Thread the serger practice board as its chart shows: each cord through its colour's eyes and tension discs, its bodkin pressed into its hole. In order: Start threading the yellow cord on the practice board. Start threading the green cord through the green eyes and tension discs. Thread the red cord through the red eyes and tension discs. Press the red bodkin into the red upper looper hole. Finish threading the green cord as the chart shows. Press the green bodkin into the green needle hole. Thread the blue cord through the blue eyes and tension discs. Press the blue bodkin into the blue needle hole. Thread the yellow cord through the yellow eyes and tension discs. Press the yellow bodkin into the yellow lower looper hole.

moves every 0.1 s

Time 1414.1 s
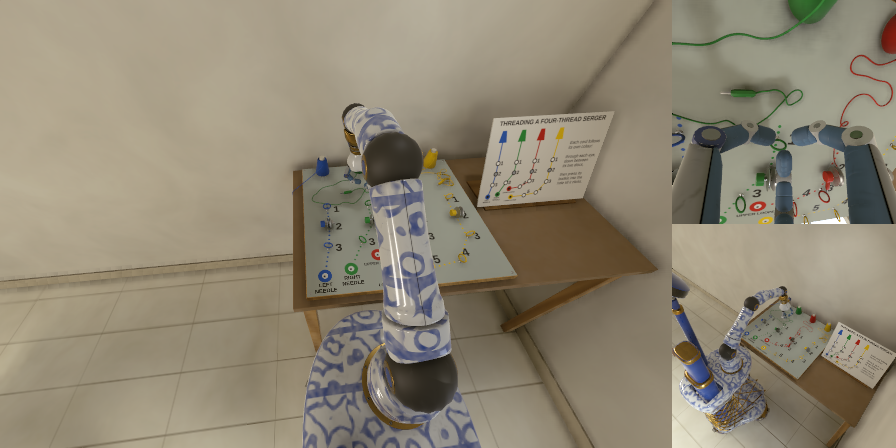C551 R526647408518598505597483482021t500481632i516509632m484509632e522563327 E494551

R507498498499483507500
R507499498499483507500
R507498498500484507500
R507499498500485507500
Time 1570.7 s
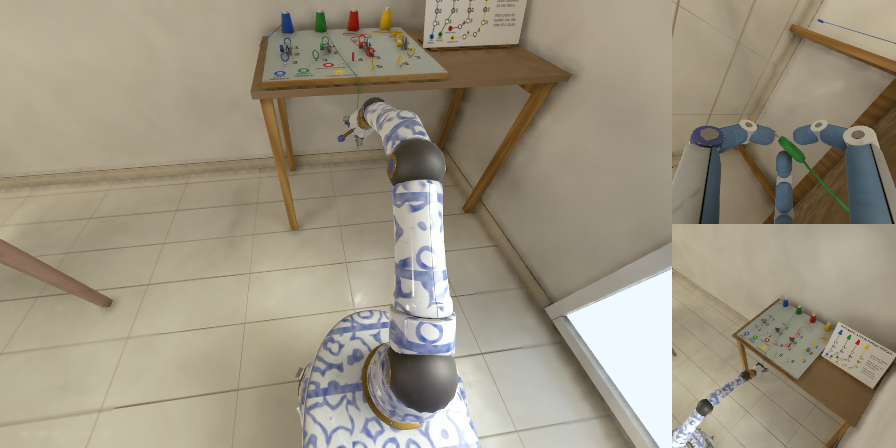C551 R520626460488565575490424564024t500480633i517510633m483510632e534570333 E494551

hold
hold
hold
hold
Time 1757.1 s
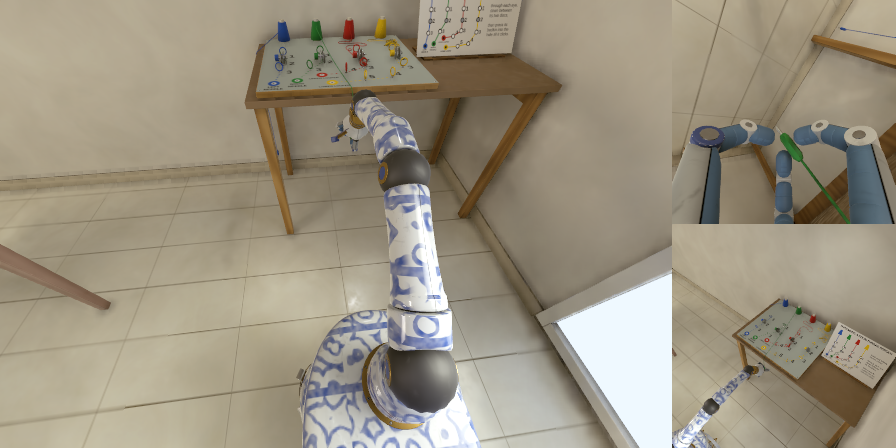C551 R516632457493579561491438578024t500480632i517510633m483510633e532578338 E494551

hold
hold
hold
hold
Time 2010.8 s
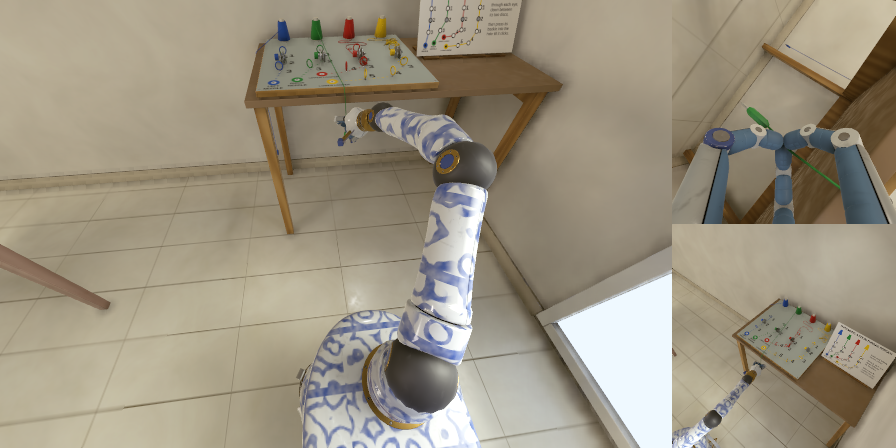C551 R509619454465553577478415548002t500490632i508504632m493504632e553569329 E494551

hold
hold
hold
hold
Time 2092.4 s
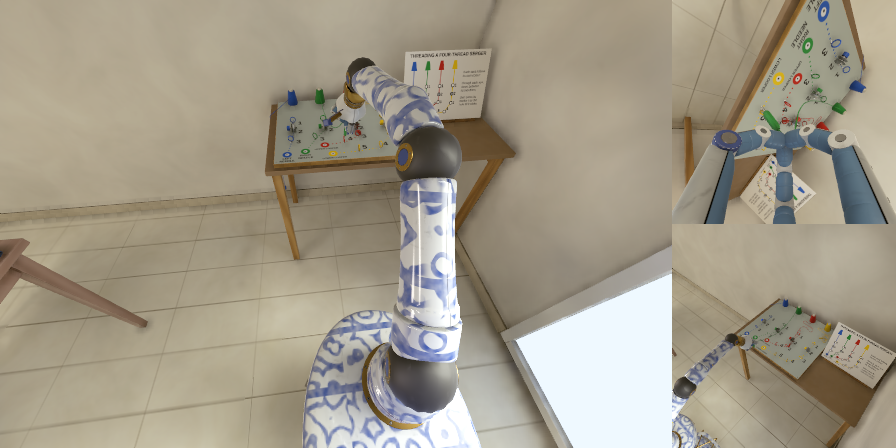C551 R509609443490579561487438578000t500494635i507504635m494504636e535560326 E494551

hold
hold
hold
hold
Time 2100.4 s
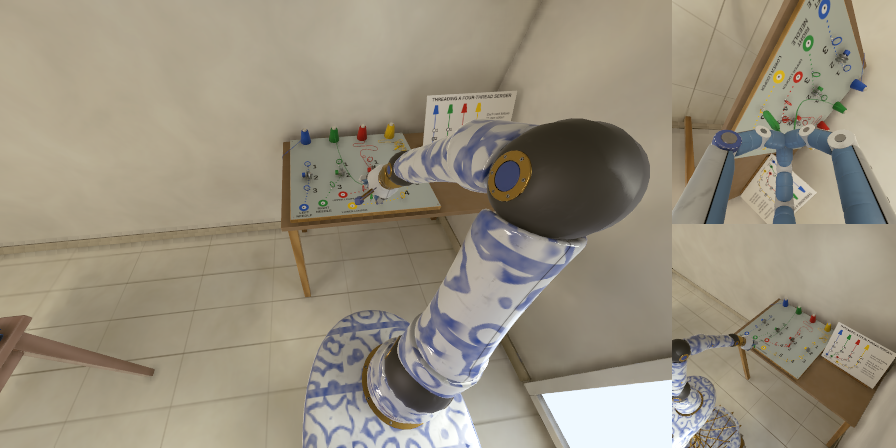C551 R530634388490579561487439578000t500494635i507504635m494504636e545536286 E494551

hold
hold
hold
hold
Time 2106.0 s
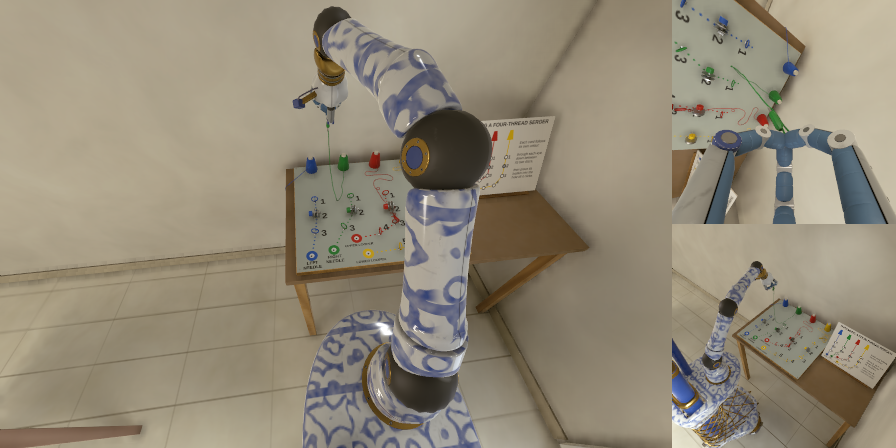C551 R495587416494584554492445583000t500494635i507504635m494504636e530545307 E494551

B539504499
B536504500
B532503500
B528503499
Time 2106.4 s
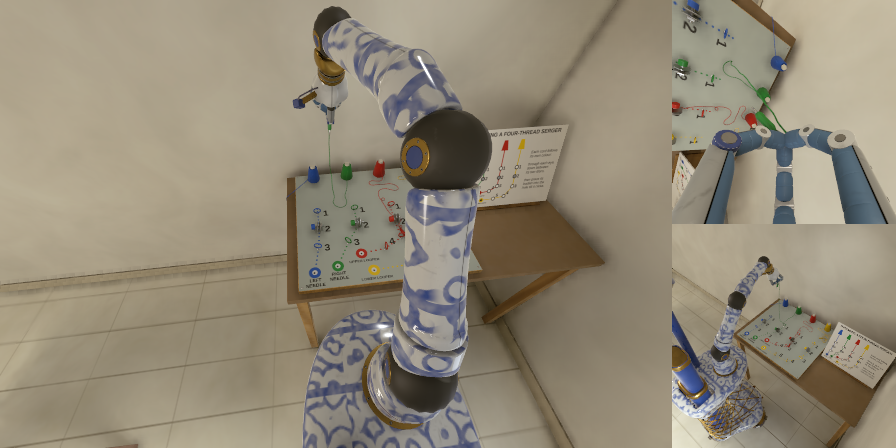C551 R495587416494584554492445583000t500494635i507504635m494504636e531545307 E494551

B524503499
B520502500
B516501500
B511501500
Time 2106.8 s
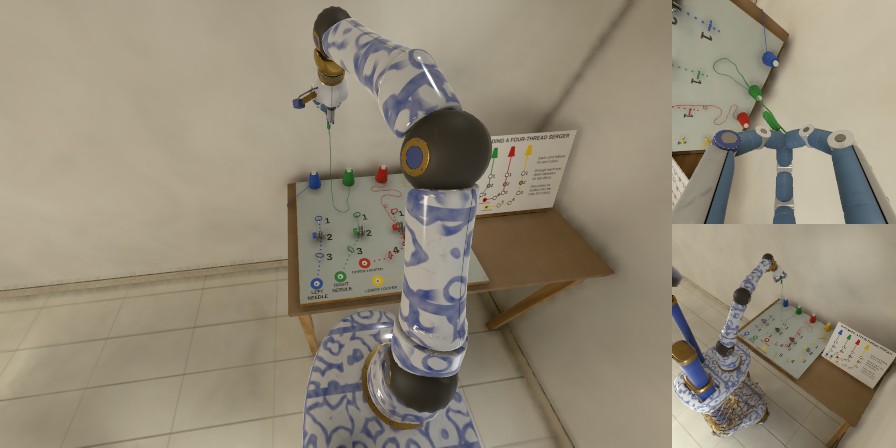C551 R495587416494584554492445583000t500494635i507504635m494504636e531545307 E494551

hold
hold
hold
hold
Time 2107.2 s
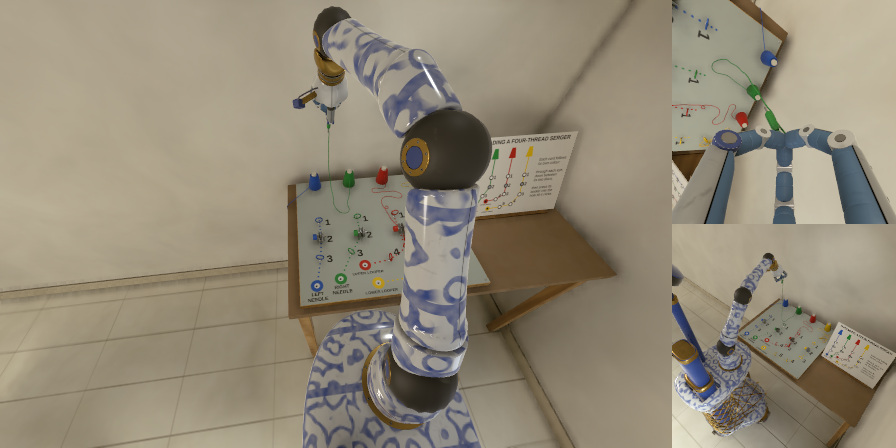C551 R495587416494584554492445583000t500494635i507504635m494504636e530545308 E494551

hold
hold
hold
hold
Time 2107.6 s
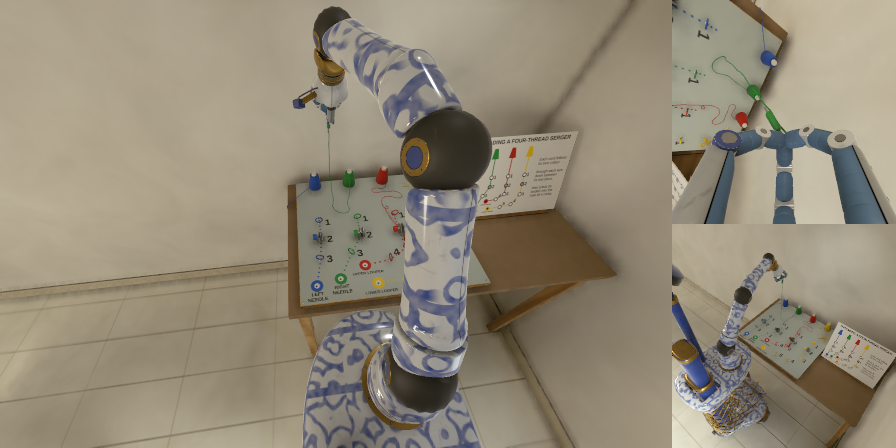C551 R495587416494584554492445583000t500494635i507504635m494504636e531545307 E494551

hold
hold
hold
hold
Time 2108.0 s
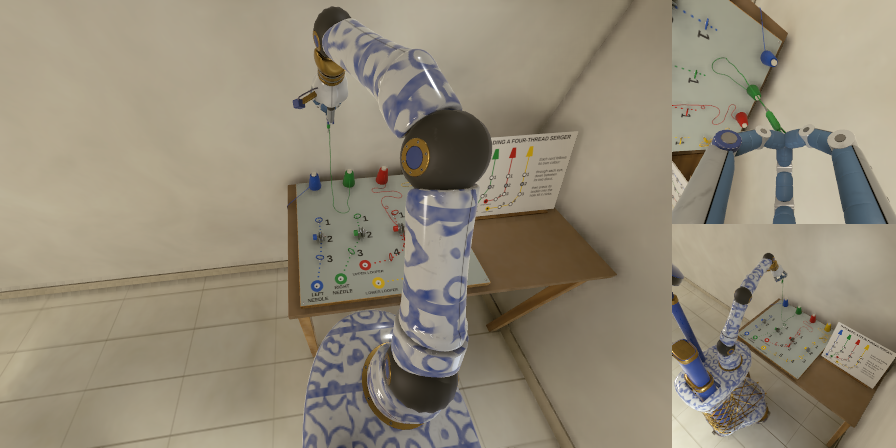C551 R495587416494584554492445583000t500494635i507504635m494504636e531545307 E494551

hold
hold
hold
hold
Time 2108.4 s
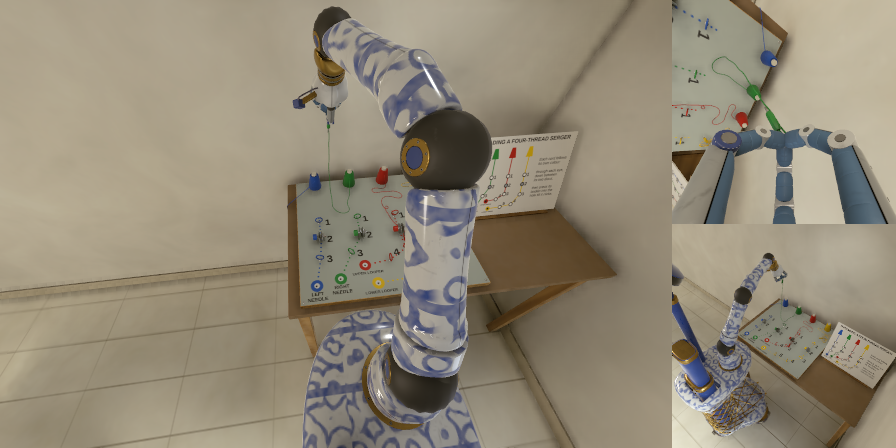C551 R495587416494584554492445583000t500494635i507504635m494504636e531545307 E494551

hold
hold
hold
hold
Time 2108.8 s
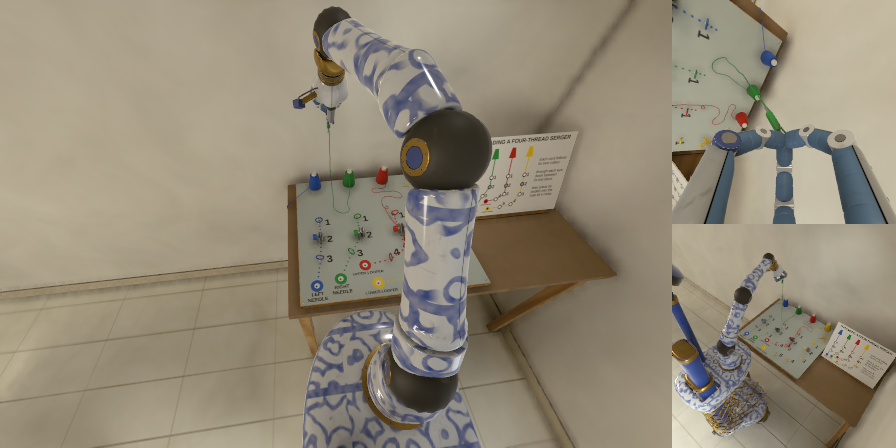C551 R495587416494584554492445583000t500494635i507504635m494504636e531545307 E494551

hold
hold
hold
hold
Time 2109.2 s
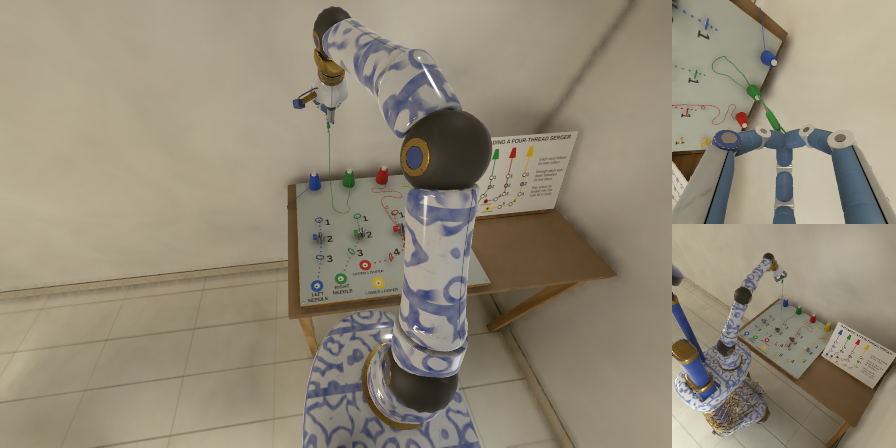C551 R495587416494584554492445583000t500494635i507504635m494504636e531545307 E494551

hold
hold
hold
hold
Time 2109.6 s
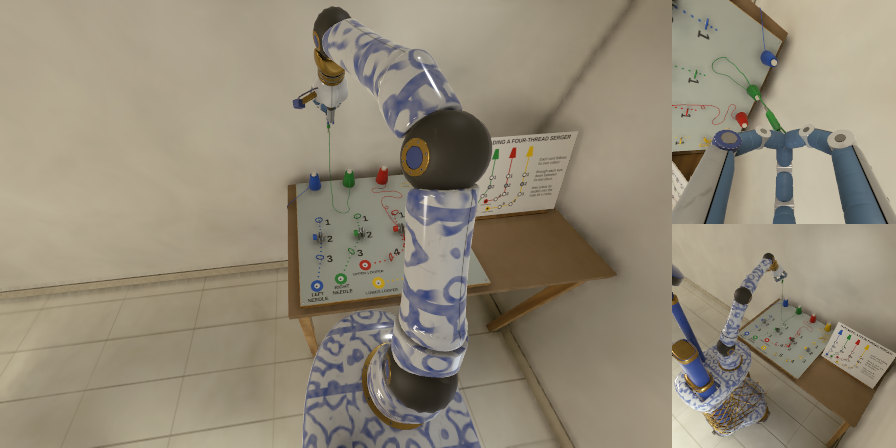C551 R495587416494584554492445583000t500494635i507504635m494504636e531545307 E494551

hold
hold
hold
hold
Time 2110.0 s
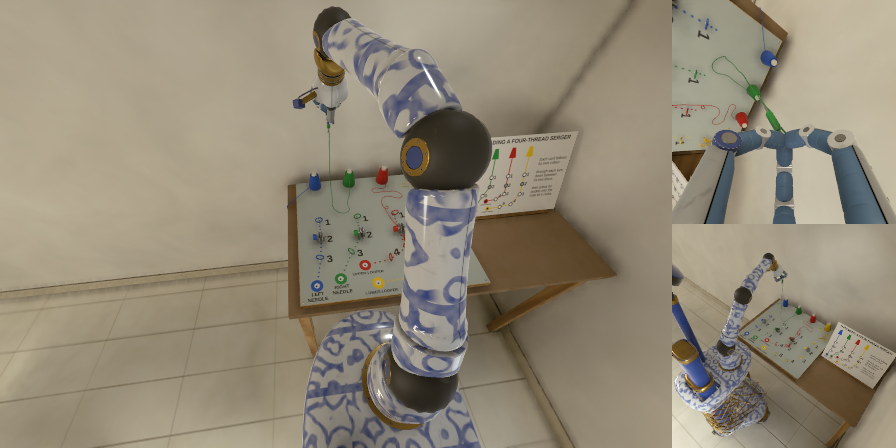C551 R495587416494584554492445583000t500494635i507504635m494504636e531545307 E494551

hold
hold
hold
R500499500
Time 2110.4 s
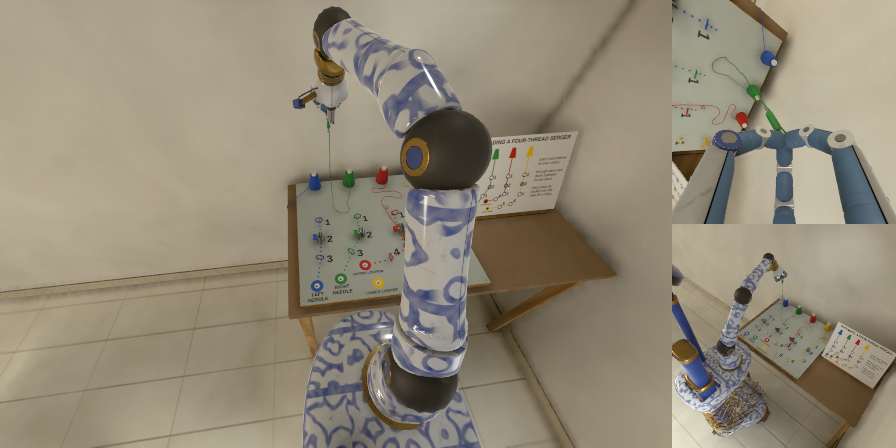C551 R495587416494584554492445583000t500494635i507504635m494504636e531545307 E494551

R500494500e500494500
R500486500e500486500
R500479500e500480500
R500474500e500479500
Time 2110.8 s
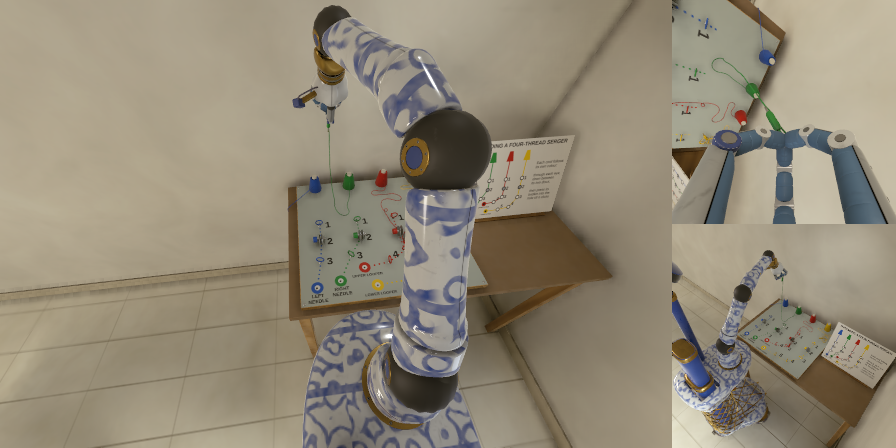C551 R495586416494584554492445583000t500494635i507504635m494504636e530545308 E494551

R500474500e500479500
R500477500e500479500
R500479500e500479500
R501480500e500479499
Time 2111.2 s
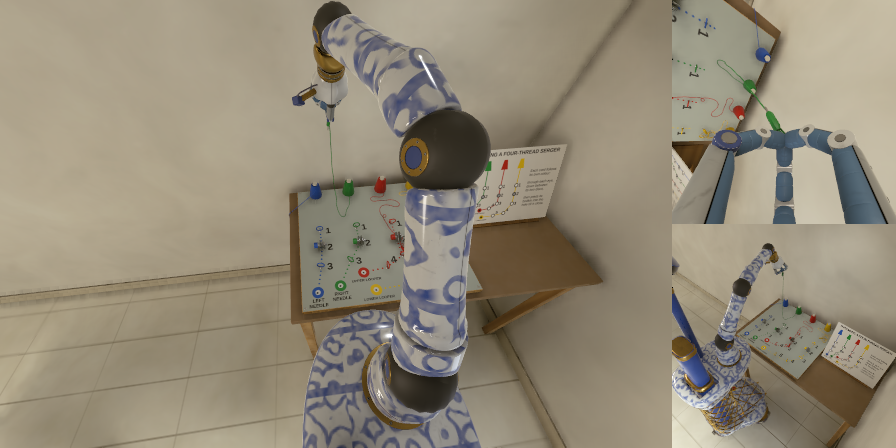C551 R495585416494584554492445583000t500494635i507504635m494504636e530545308 E494551

R501485500e501479499
Re501487499
R500499500
hold
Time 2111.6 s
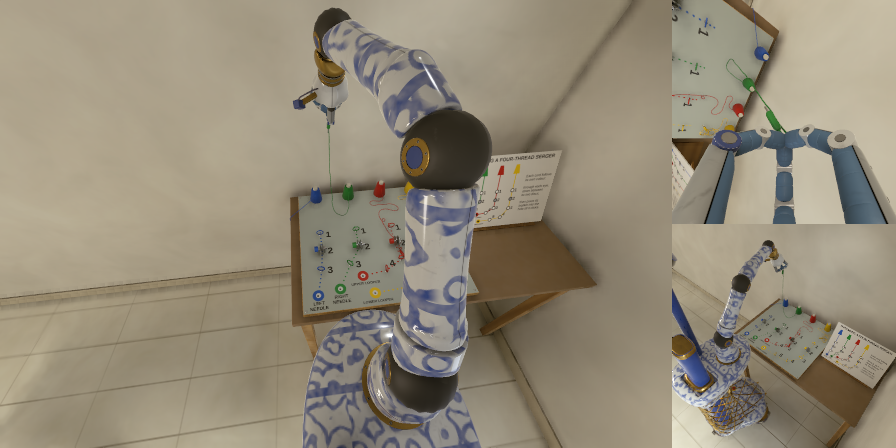C551 R496587416494584554492445583000t500494635i507504635m494504636e531545307 E494551

hold
hold
hold
R494500501
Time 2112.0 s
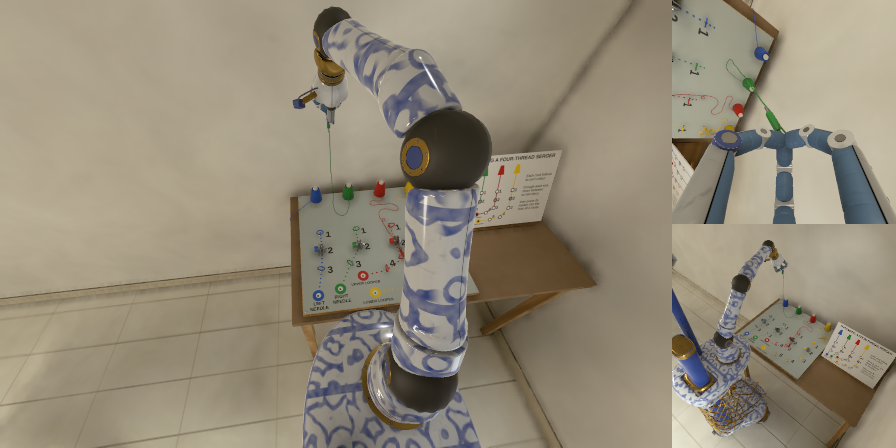C551 R495587416494584554492445583000t500494635i507504635m494504636e531545307 E494551

R487500502501500500500
R482500503502500500500
R480500502
R480501502502500500500
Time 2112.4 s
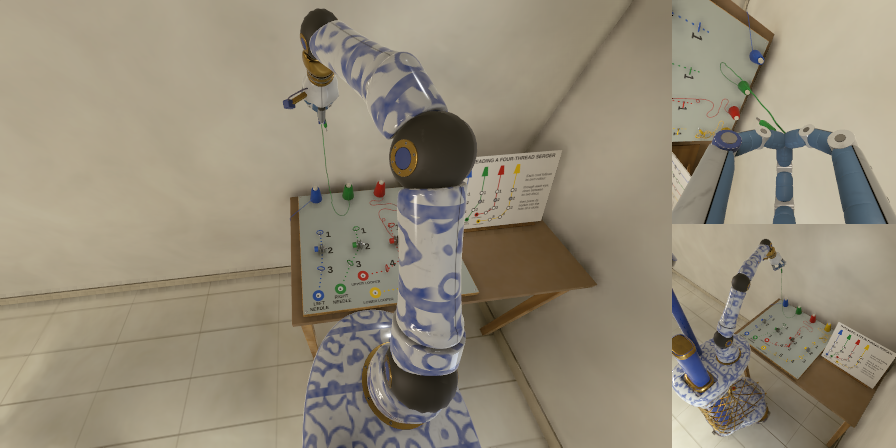C551 R488587417494583556492444582000t500494635i507504635m494504636e527546310 E494551

R479501504
R479500504502499501500
R479501503502499501500
R480500502502500500500
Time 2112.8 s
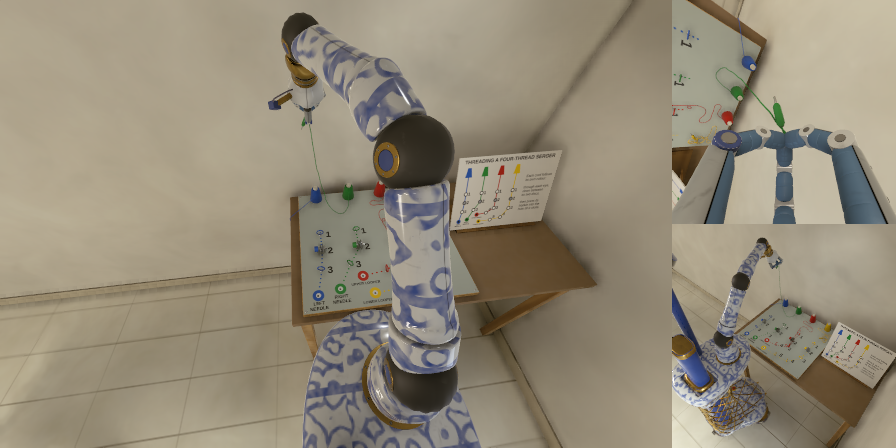C551 R479588418493581558492442581000t500494635i507504635m494504636e523549312 E494551

R480500503502500500500
R479501504502500500500
R480500503502500500500
R482501502502499500500
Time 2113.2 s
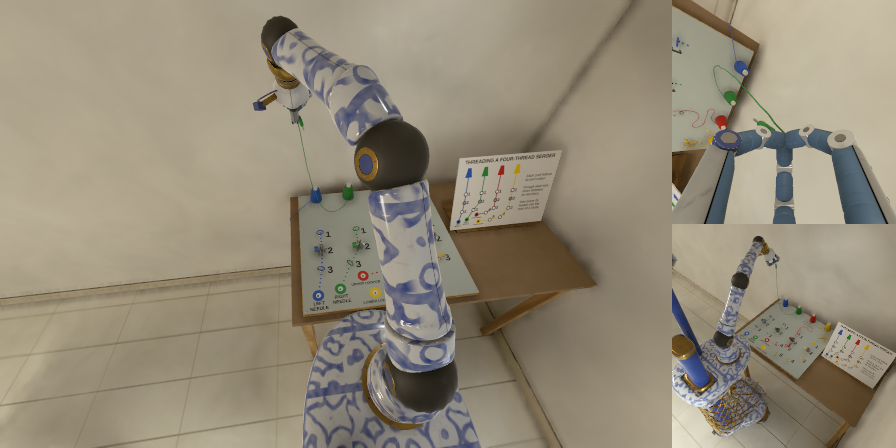C551 R470588420494580560491440579000t500494635i507504635m494504636e517552315 E494551

R486500502
R492500502
hold
hold
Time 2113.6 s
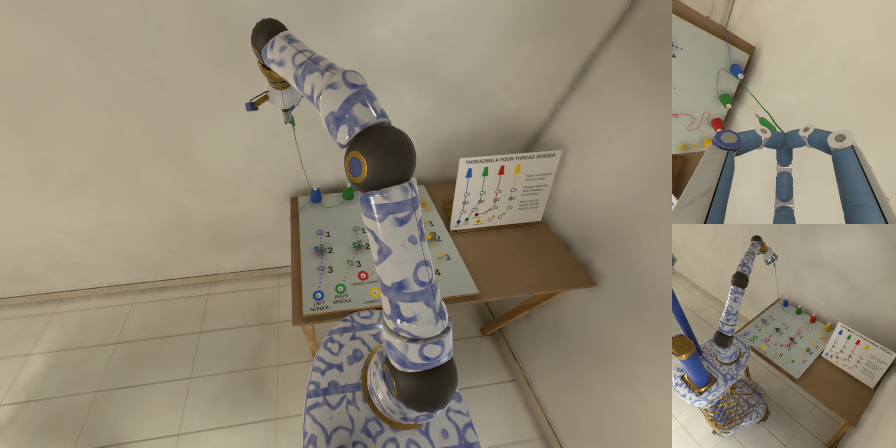C551 R466588421493579561491439579000t500494635i507504635m494504636e514554316 E494551

hold
hold
hold
hold
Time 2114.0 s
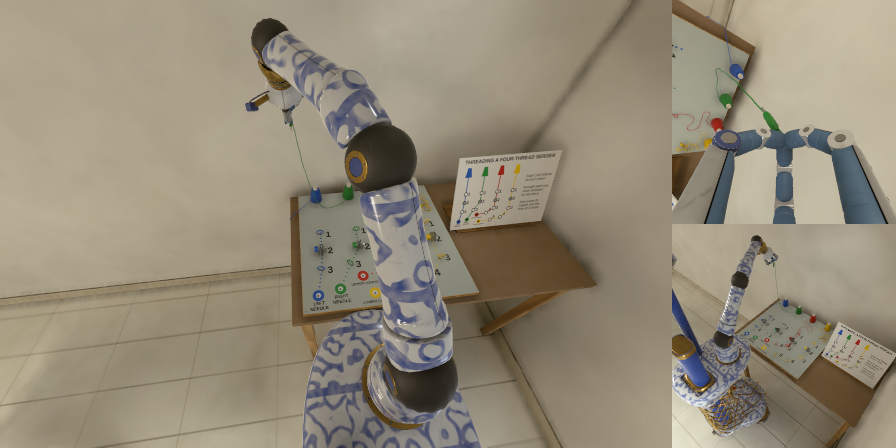C551 R466588421493579561491439579000t500494635i507504635m494504636e514554316 E494551

R497503498
R494507496
R491510494
R490513493
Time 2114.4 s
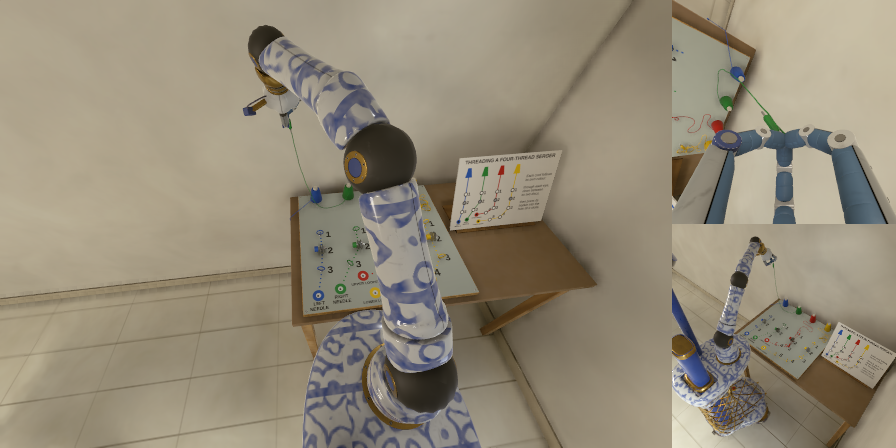C551 R464591419493579561491439579000t500494635i507504635m494504636e514553315 E494551

R489515492
R489516490
R491516488
R493516487
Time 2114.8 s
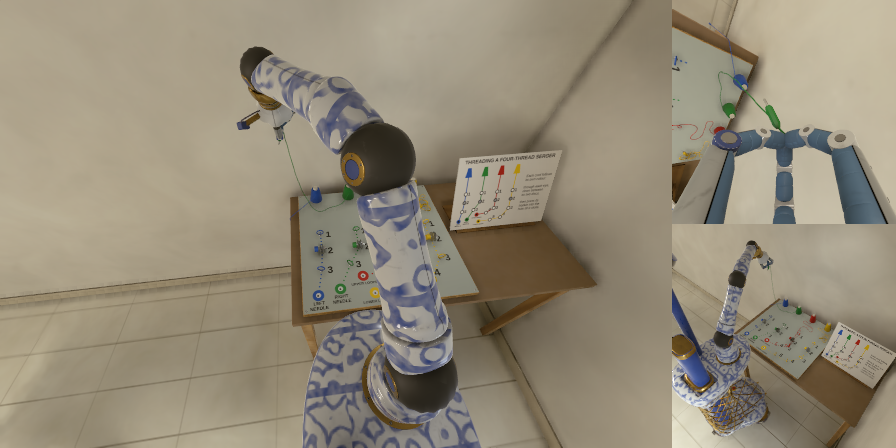C551 R459598415493579561491439578000t500494635i507504635m494504636e513551312 E494551

R495516486
R497516486
R500515485
R502515485
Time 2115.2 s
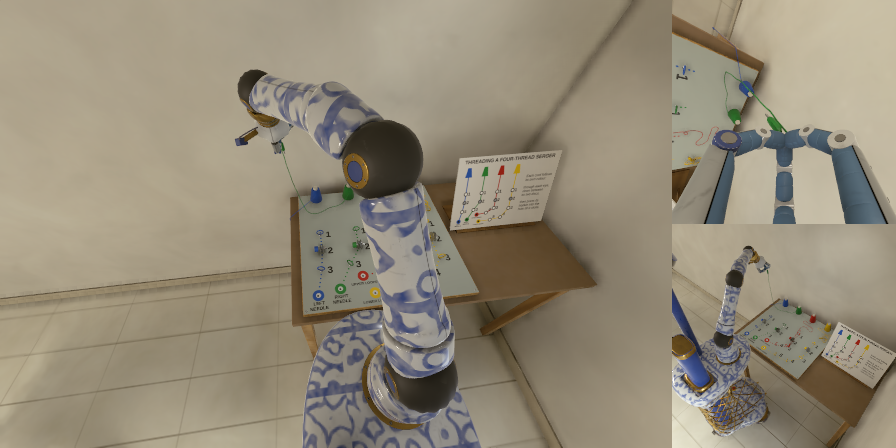C551 R458605409493579561491438578000t500494635i507504635m494504636e514548308 E494551

R505515486499498499500
R507516488498496497500
R510516489498496496500
R511515491498496496500
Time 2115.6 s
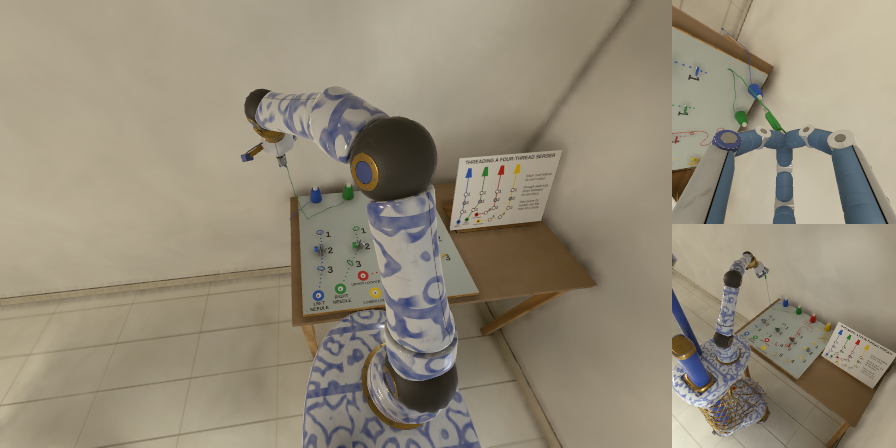C551 R461612403493580560485440579000t500494635i507504635m494504636e516545305 E494551

R512515493498495496500
R514516495497495496500e510499502
R515516496497494496500
R515515498497494496500
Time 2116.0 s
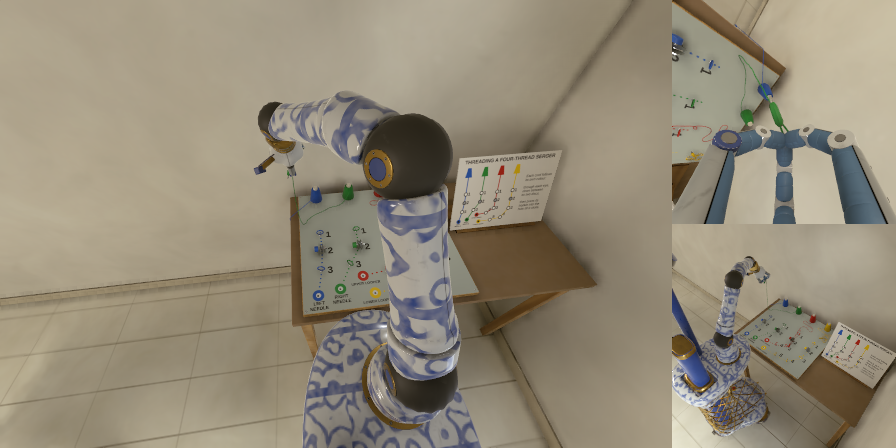C551 R467619401493582556475444579000t500494635i507504635m494504636e520544304 E494551

R515515499497494495500
R515516501497493495500
R514516502497493495500
R514516503497493495500
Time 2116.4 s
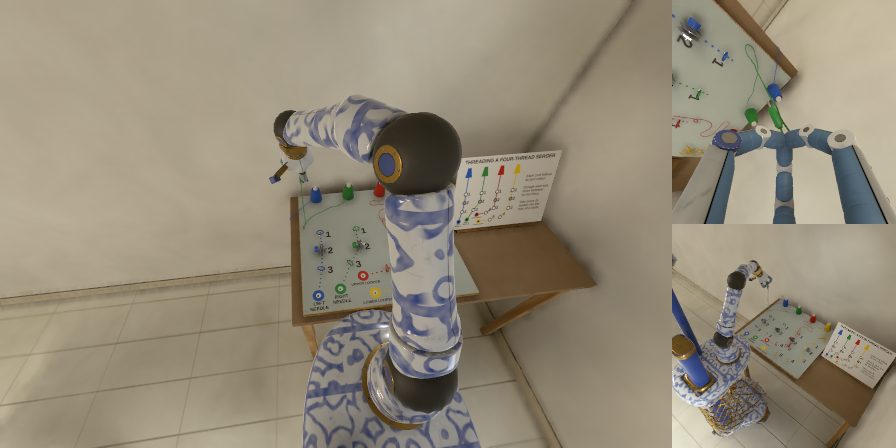C551 R473626401494585552463450578000t500494635i507504635m494504636e522545307 E494551

R514516504497492495500
R515516504497492495500
R515516505497492495500
R514515506497492495500
